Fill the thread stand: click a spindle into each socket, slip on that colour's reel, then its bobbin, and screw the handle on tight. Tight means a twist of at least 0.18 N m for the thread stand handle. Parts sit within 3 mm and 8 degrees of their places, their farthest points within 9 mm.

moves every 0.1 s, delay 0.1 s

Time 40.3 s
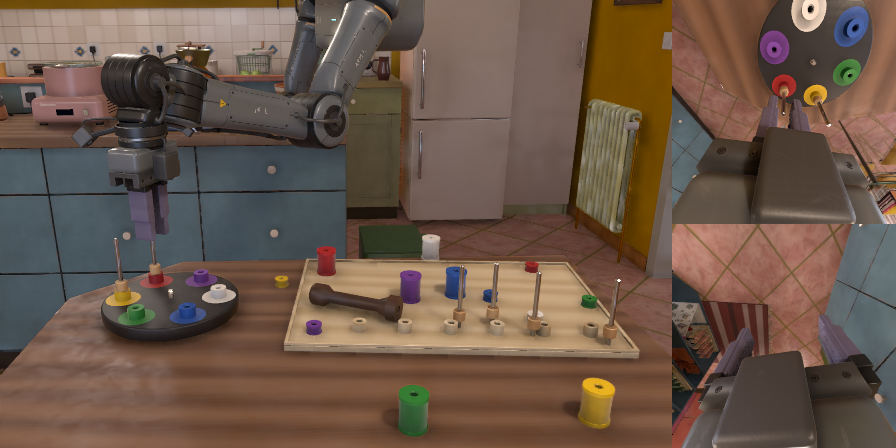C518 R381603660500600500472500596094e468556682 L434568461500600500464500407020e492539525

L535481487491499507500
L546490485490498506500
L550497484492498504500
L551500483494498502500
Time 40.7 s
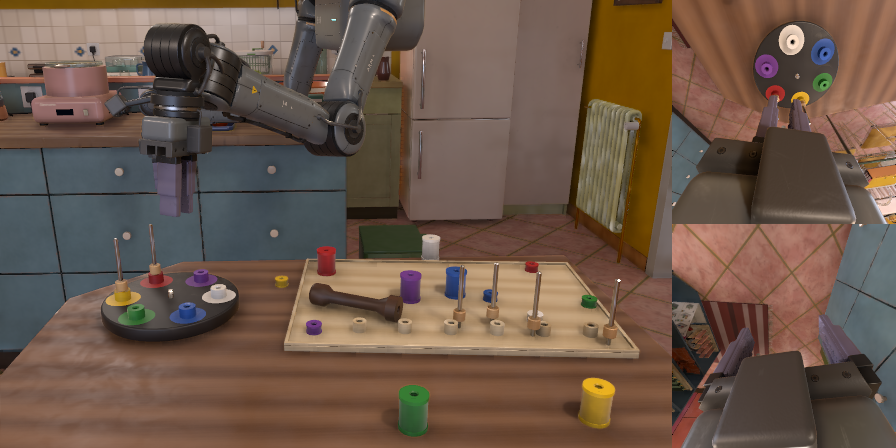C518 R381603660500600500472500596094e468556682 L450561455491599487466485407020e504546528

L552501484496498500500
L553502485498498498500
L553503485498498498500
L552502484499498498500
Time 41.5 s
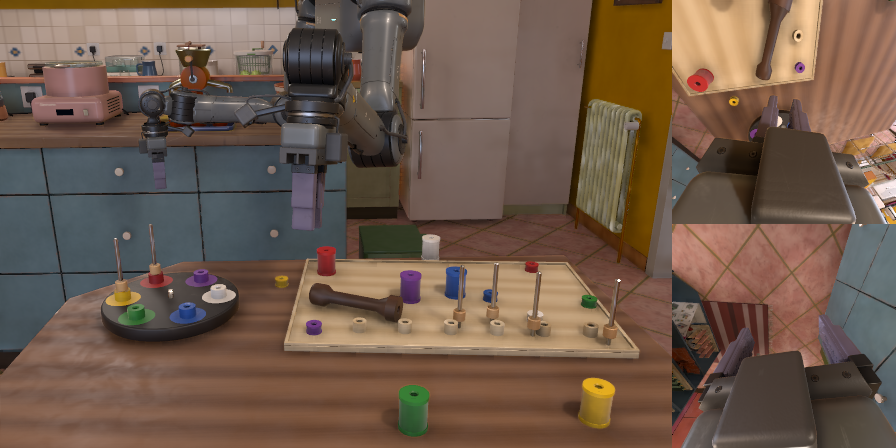C518 R381603660500600500472500596094e468556682 L493563442495598481472480406020e520549529

L552502486503498498500
L553502486503497497500
L553503486504498498500
L551504487507498499500
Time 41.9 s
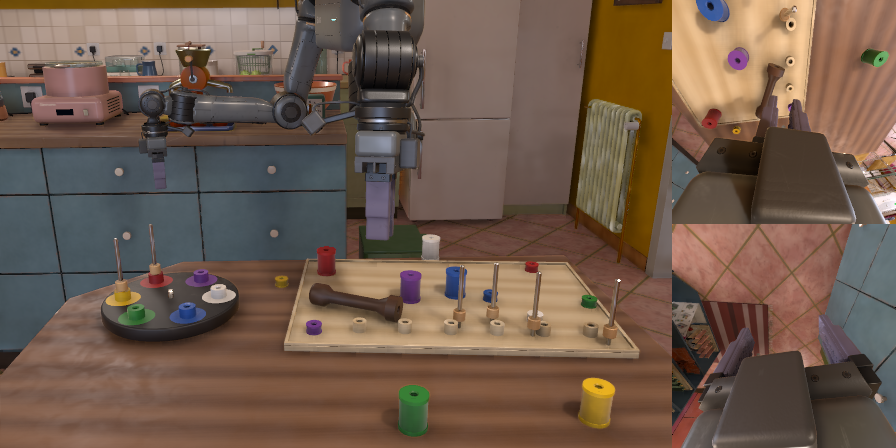C518 R381603660500600500472500596094e468556682 L517564435499599484475485405020e526547525

R500500500 L547506489509498499500
L536509492509499499500
L522510496507500500500
L510507499504500500500
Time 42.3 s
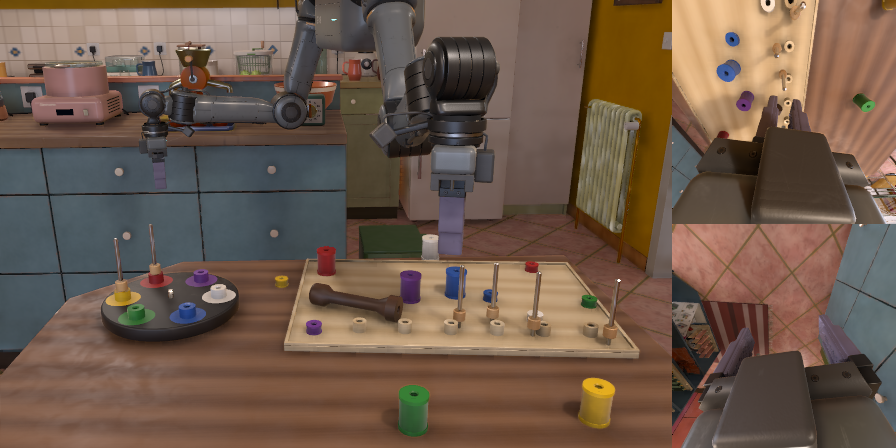C518 R381603660500600500472500596094e468556682 L538567430500600498476498403020e532541516

hold
hold
hold
L500509500
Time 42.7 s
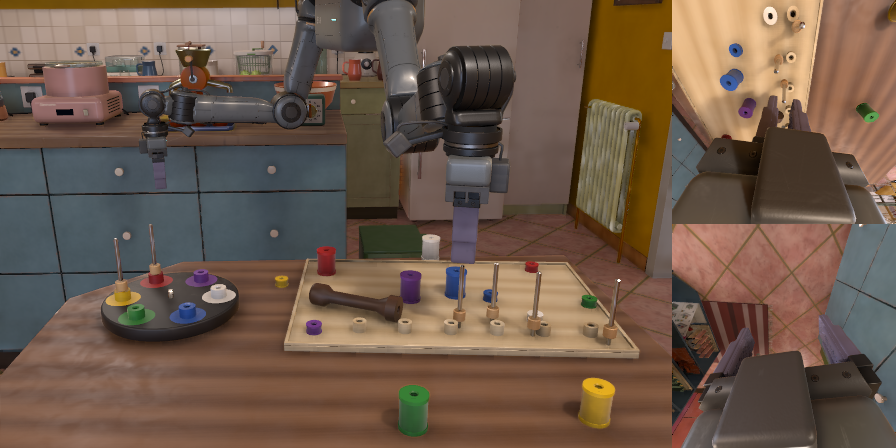C518 R381603660500600500472500596094e468556682 L540568430500600500476500403020e533540515

L500519499
L499527500
L499529500
L500528500
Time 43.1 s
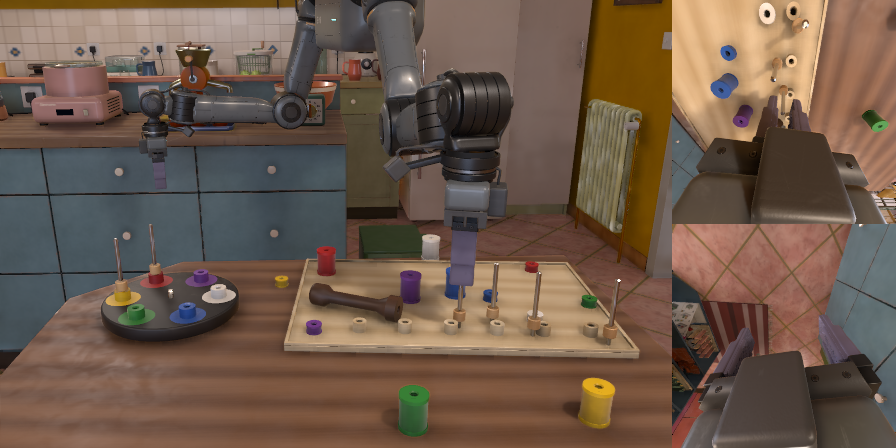C518 R381603660500600500472500596094e468556682 L539579430500600501476500403020e532542517

L500524500499500500480
L500515500
L500506500
hold
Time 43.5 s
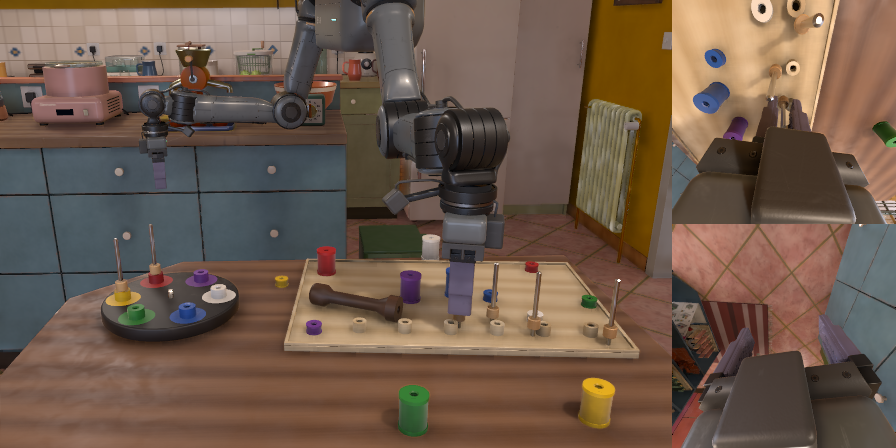C518 R381603660500600500472500596094e468556682 L540586430500600500476500403009e531543519

hold
hold
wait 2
L499489500
L496479500
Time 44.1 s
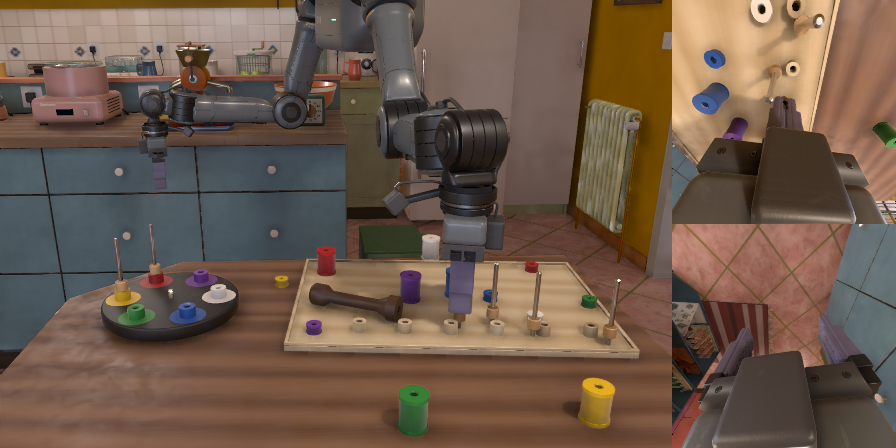C518 R381603660500600500472500596094e468556682 L540586430500600500476500403005e531543519

L482475500
L466477500
L455484501
L451493501
